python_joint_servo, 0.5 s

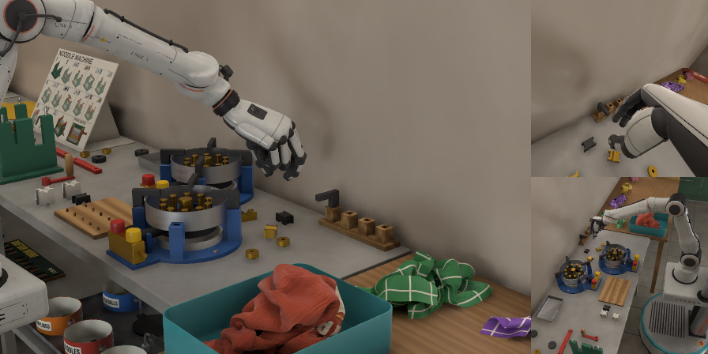R joints 8 19 99 -55 36 85, 748 -159 955, 32 10 -94, 45 -89 5, 28, tips 21 42 177, 33 91 178, 9 91 178, -14 57 94, -31 55 84. Torso joints 437. Base. Camera -455 -1437 1513, 64 70 -31, 74 -68 -1
arm.servo_j([0.145, 0.335, 1.730, -0.967, 0.626, 1.491])
arm.gripper.move(0.028)
arm.move_thumb(0.021, 0.042, 0.177)
arm.move_index(0.033, 0.091, 0.178)
arm.move_middle(0.009, 0.091, 0.178)
arm.move_ring(-0.014, 0.057, 0.094)
arm.move_little(-0.031, 0.055, 0.084)
torso.move(0.437)
base.move(0.000, 0.000, 0.000)

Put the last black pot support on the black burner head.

arm.servo_j([0.087, 0.583, 1.381, -1.137, 1.061, 1.660])
arm.gripper.move(0.027)
arm.move_index(0.033, 0.090, 0.178)
arm.move_little(-0.030, 0.056, 0.084)
